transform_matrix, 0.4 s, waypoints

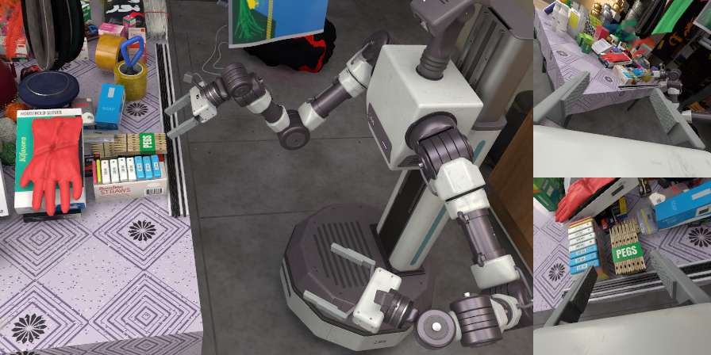R 669 -166 721, 77 0 -64, 0 -100 0, 90. L 413 443 845, 74 -67 -7, -63 -72 28, 104. Camera 754 978 1698, -23 -67 -71, -97 19 13
right matrix: 0.641 0.000 0.767 0.669 0.001 -1.000 -0.001 -0.166 0.767 0.001 -0.641 0.721; gripper: 0.090
left matrix: 0.239 -0.633 0.736 0.413 0.161 -0.721 -0.673 0.443 0.957 0.280 -0.070 0.845; gripper: 0.104

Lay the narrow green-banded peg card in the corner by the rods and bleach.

right matrix: 0.642 -0.001 0.767 0.669 0.001 -1.000 -0.003 -0.166 0.767 0.003 -0.642 0.721
left matrix: 0.240 -0.634 0.735 0.413 0.161 -0.721 -0.674 0.443 0.957 0.280 -0.071 0.786
